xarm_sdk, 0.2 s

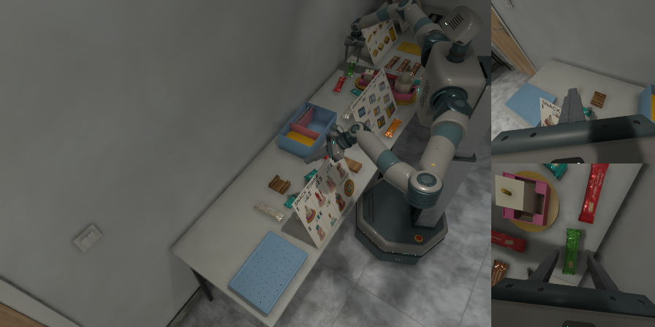R 403 -815 101, 2 -1 -100, 98 -19 2, 70. L 617 390 387, 76 11 -64, 14 -99 0, 0. Base. Camera 573 1383 1560, 20 -61 -76, -98 -20 -10
right.set_servo_cartesian([402.7, -815.3, 100.9, 178.7, 0.5, 79.0])
right.set_gripper_position(466)
left.set_servo_cartesian([617.1, 390.3, 387.4, -179.9, -50.3, 8.0])
left.set_gripper_position(0)
base.move(0.0, 0.0, 0.0)

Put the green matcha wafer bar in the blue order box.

right.set_servo_cartesian([397.7, -825.5, 92.2, 179.8, 0.2, 80.0])
left.set_servo_cartesian([616.8, 390.6, 387.6, -180.0, -50.4, 8.1])
